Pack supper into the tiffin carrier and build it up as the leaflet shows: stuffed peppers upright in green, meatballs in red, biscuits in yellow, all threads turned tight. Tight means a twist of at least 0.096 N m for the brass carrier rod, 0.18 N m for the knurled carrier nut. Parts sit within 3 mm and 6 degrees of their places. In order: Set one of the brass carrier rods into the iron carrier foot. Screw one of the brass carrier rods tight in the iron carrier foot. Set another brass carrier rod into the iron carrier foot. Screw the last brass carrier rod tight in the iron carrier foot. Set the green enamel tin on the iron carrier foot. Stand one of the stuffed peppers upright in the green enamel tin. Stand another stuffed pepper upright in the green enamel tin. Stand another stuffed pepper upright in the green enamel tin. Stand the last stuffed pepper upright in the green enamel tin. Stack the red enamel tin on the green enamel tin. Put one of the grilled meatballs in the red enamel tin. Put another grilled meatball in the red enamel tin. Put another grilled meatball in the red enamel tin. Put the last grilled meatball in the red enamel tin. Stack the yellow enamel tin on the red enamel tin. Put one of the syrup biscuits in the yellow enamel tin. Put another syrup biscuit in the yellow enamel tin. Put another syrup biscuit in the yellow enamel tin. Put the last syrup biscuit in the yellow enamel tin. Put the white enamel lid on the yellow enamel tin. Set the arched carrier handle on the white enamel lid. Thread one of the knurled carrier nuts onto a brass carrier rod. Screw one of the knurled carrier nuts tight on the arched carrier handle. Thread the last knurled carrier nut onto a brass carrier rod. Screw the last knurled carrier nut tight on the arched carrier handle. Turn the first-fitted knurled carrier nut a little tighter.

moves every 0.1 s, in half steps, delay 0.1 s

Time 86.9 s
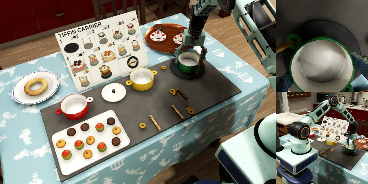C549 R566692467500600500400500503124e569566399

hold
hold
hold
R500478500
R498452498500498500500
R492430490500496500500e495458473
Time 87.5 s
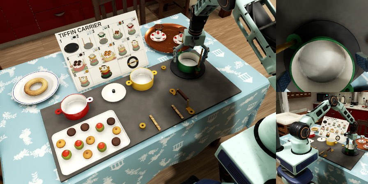C549 R566692467500600500400500503138e569565398

R479428478500494500460e490452464
R458444460500488502460e485450457
R439466441500480502460e480454454
R422484425502474500460
R411494415502472500460
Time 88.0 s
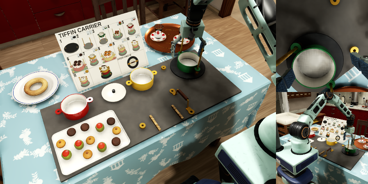C549 R557675458498600501400499492116e566551388

R406496409502472502460
R408496411502470502461
R410496411502470502500
R408496409502470502500
R408496411502472502500
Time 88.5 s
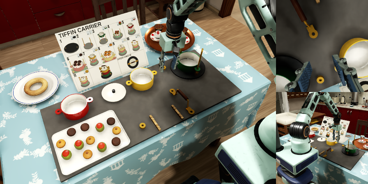C549 R531673435496600504406498465049e558542373

R406496409501470504500
R408496411501470504500
R406496409502470502500
R406496409502470502500
R408496411502470502500e470504452
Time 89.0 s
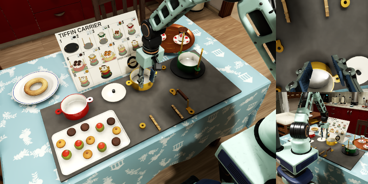C549 R505672410493600504420497440049e551540360

R408496413502472502500
R406496409503472505500
R408496411503470505500
R410494411502470502500
R408496411502470502500
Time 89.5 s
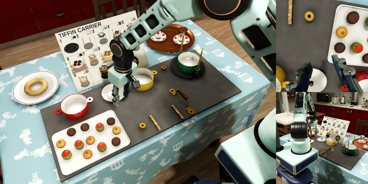C549 R481671388489599505438497422049e542542347

R408496411503470505500
R408496411501470504500
R408496409501470504500
R408496411503472505500
R410496409503472505500
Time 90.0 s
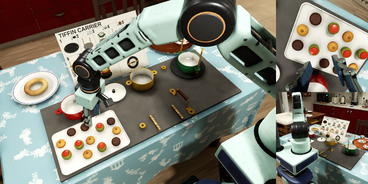C549 R453670361486599503466498406049e532550338

R414498414502472502500
R420506423502474502500
R439526443501480504500
R462546463501488504500
R481554482e482542487
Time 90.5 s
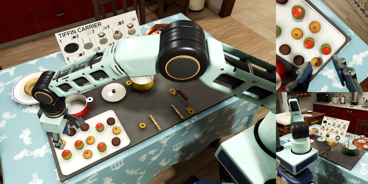C549 R432670341484599502488500401049e522566330

R493550495500498502500
R498530500
hold
hold
hold
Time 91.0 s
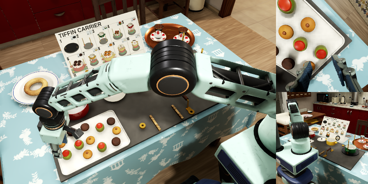C549 R428682338483598502492500400049e519574329

hold
R500512500
R500526500
R500540500
R500546500
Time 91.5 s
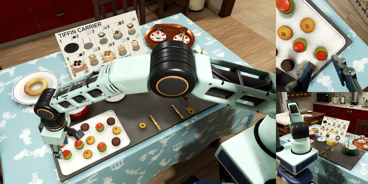C549 R428684338483598502492500400049e518575329

R500540500
R500530500
R500516500
hold
hold
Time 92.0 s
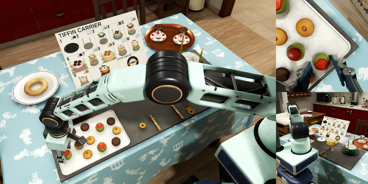C549 R428693338483598502492500400049e516581329

hold
R500500500500500500484
hold
hold
hold
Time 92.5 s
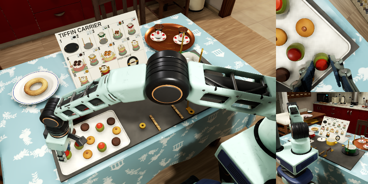C549 R428693338482598501492500400037e516581329

hold
hold
R500478500
R502454502
R509432508500498500500
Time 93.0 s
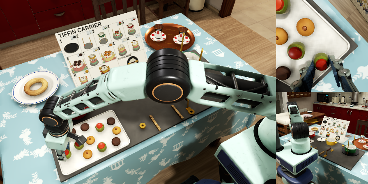C549 R428692338482598502492500400036e517579329

R521428520500494500500
R540442539500488498500
R561464557498482498500
R577482572498478498500
R587488582500474498500
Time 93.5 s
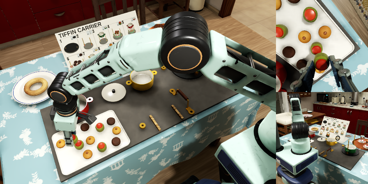C549 R439676348482598500503500400036e524562335

R591492585500472498500
R592492587500474498500
R591494585500474498500
R591494585500474498500
R592492587498474498500e556472563
